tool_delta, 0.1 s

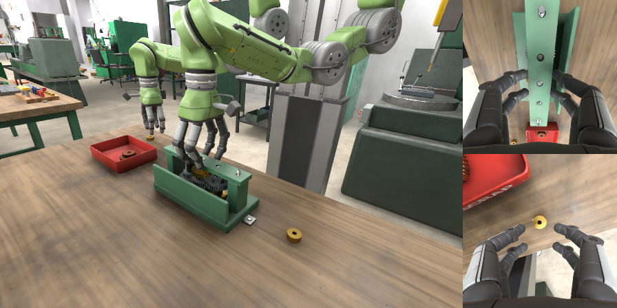R -277 289 802, 0 100 0, -52 0 85, 45, tips 18 -31 146, 18 31 146, -18 30 146, -18 -30 147. L -55 227 451, 0 100 0, -62 0 -78, 38, tips 18 27 146, 18 -27 146, -18 -27 146, -18 27 146. Base. Camera 1176, 1 44 90, 100 -3 0

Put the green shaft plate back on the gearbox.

R500500500500500500501t500501500i500500500m500499500r500500500 L502500485500500494502t500501500i500499500m500499500r500501500 B500500500
